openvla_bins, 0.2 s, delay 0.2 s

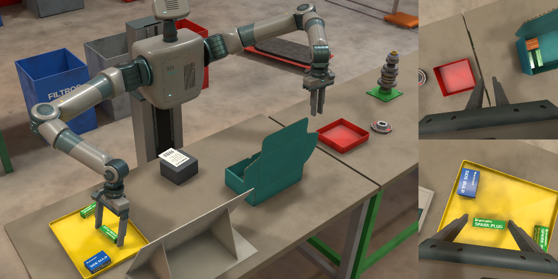R -360 339 1685, -17 90 40, -73 -39 56, 117. L 459 -119 2002, 6 86 50, -87 29 -40, 24. Base. Camera 1266, -1 -82 -57

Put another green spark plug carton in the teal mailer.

128 128 128 128 128 128 155 128 128 128 128 128 128 49 128 128 128
